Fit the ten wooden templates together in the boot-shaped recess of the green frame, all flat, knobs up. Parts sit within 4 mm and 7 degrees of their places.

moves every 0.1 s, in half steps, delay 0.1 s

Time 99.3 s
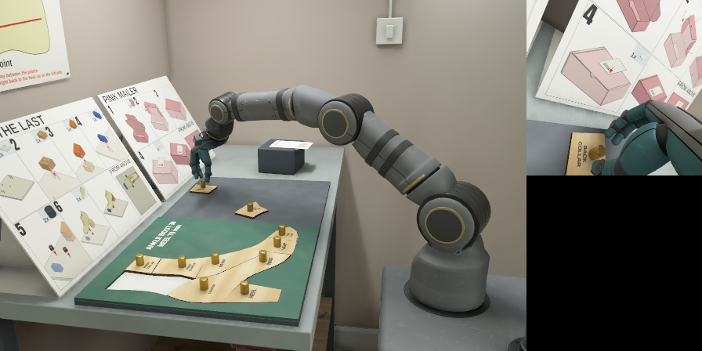C518 R459595548500600500438500579026t513520605i520558606m506559605e539546480

R500516500t500505500i500494500m500495500
R500510500t500506500i500494500m500495500
Rt500506500i500494500m500494500
Rt500506500i500493500m500494500
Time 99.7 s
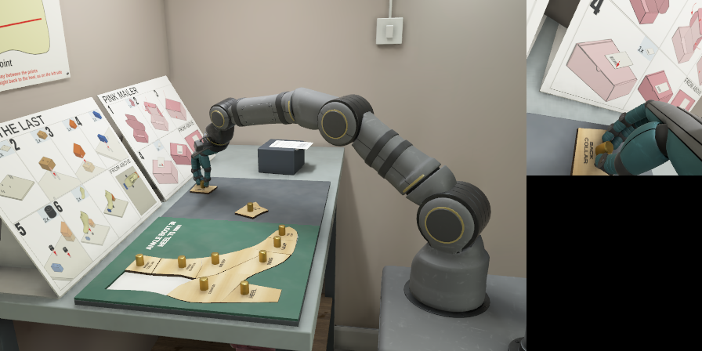C518 R459598548500600499438500578015t513526605i520552606m506553605e539546481

Rt500501499i500499499m500494499
Ri500499499m500494500
Rt500507498i499494498m500498499
Rt501513497i499492498m499498498
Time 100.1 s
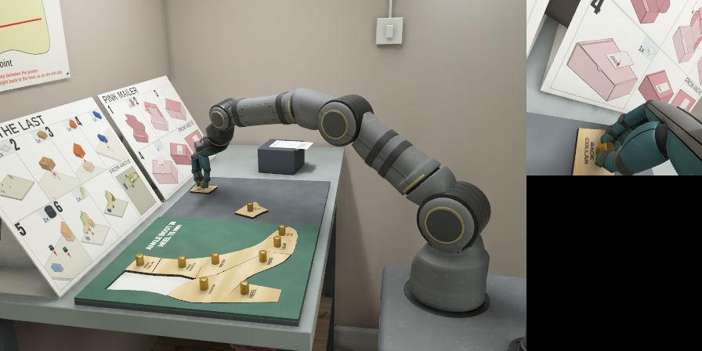C518 R459598548500600499438500578009t513527605i520549606m506547606e539546481

Rt501511498i499494499m499499499
R500498500m500498499
R500488500i499494498
R500476498m500497498
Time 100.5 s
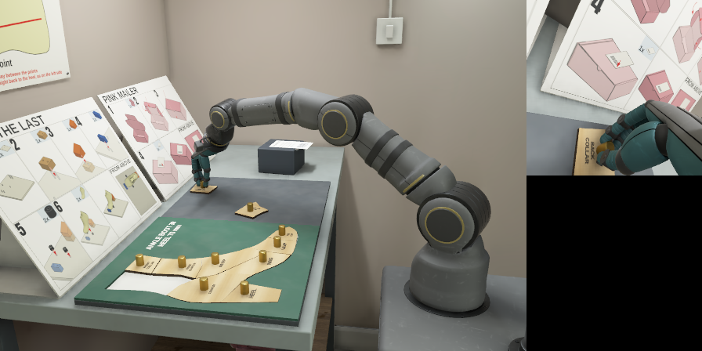C518 R459598548500600499438500578006t512529605i521549606m505548606e539546481

R498456487500494500500
R495444469500488500500i498493498
R490448439500476500500e525460484
R487458410500464500500t502510497
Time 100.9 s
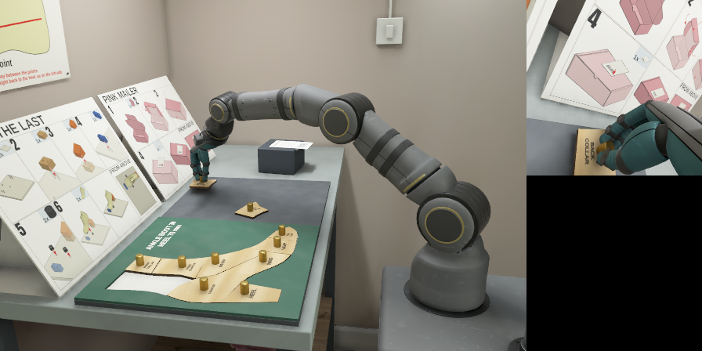C518 R459593546500600499436500577006t512529605i521548606m505548605e540545480

R484474392500456500500
R482486383500454500500
R482494381500452500500t502511496i498492497m500496498
R482496381500452500500
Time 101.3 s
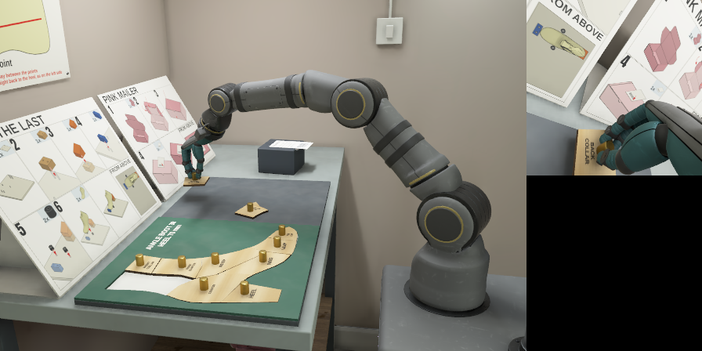C518 R456587530500600500421500561006t513529605i521548606m505548605e545536476

R484498380500452500500
R482498379498452500500t502511497
R482500381498452498500
R482500381498452500500
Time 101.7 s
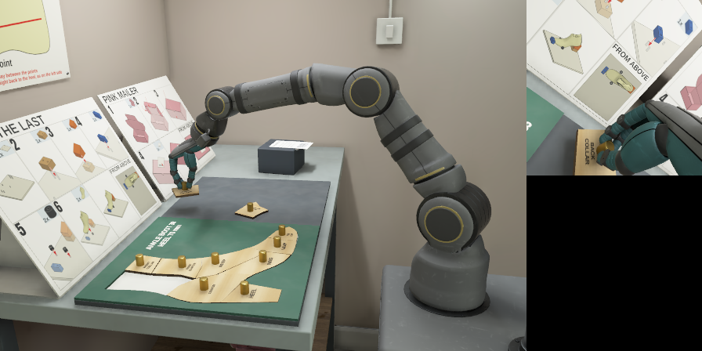C518 R453587511500600500407500538006t513529605i521548606m505547605e549531471

R482500381500452500500
R482498381500452500500
R482498381498452500500
R484498382498452500500
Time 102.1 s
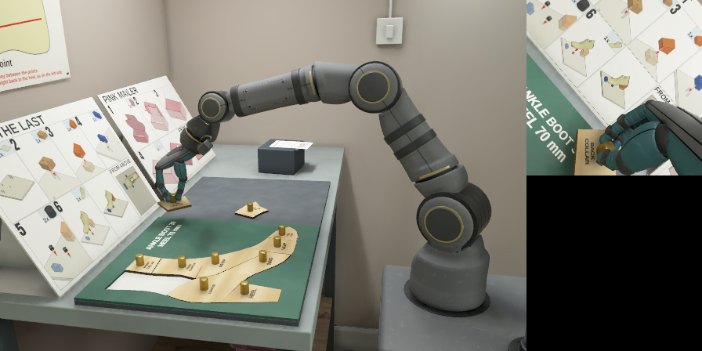C518 R450587491500600501401500511006t512529605i521548606m505547605e550530469

R484500382498452500500
R482500381498452500500
R482500381500452500500
R482500383500452500500
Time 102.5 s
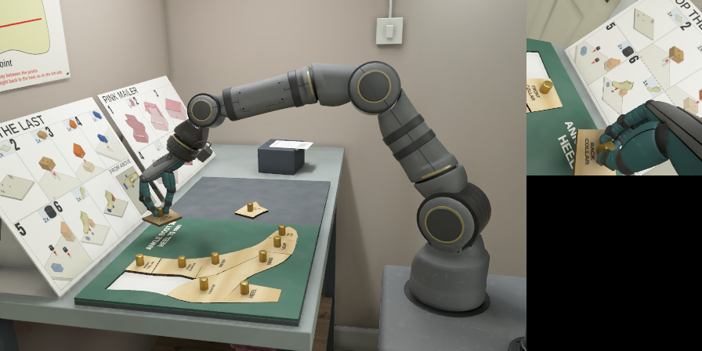C518 R447587472500600500401500484006t512529605i521548606m505547605e549530468

R482498381500452500500
R484500383498452500500
R482504383498452500500
R483510385498454500500
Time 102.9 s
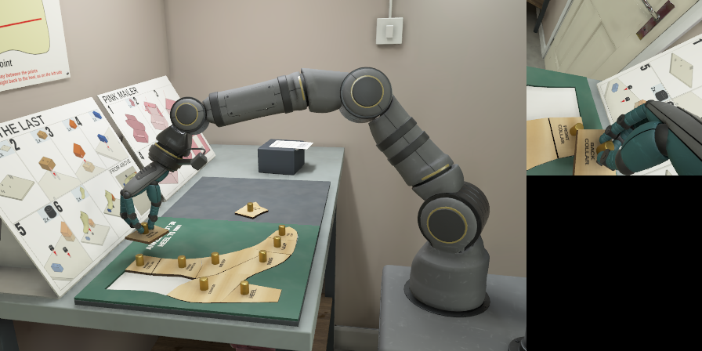C518 R443587453501600501409501458006t512529605i521548606m505547605e544533466

R486522396500460500500
R488530415500466502500t503511497i497492497m500497499
R492536444500478502500
R495534471498488500500
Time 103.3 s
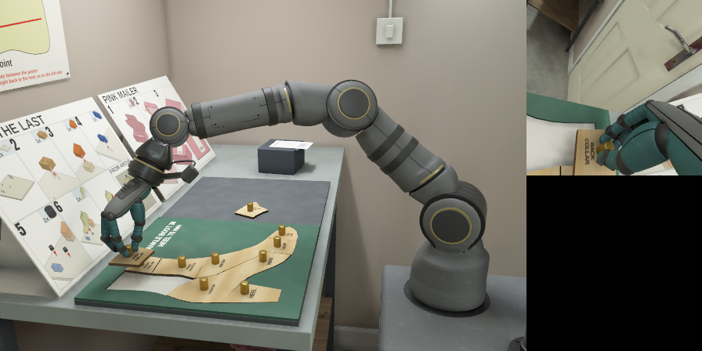C518 R440590435501600501422501438006t513529605i521548606m505547605e536539463

R500524490498494500500
hold
hold
hold
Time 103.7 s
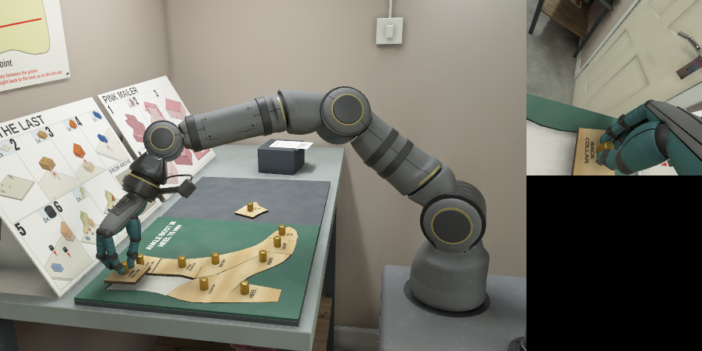C518 R440595431500600500425500434006t513529605i521548606m505547605e534541463

hold
R500504502496498499500
R499506504494496499500
R499508504494496499500
